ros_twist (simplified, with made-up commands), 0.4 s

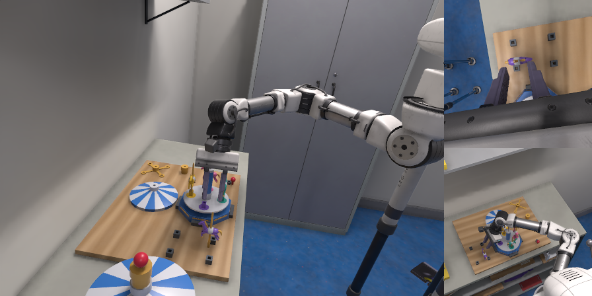R 728 77 180, -3 41 -91, 100 7 1, 30. Base. Camera 681 696 611, 6 -91 -42, -99 -12 12

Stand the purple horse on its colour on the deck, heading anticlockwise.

twist: {linear: {x: -0.009, y: 0.016, z: -0.030}, angular: {x: 0.00, y: 0.00, z: 0.00}}
gripper: {position: 0.030}
cmd_vel: {linear: {x: 0.000, y: 0.000}, angular: {z: 0.000}}
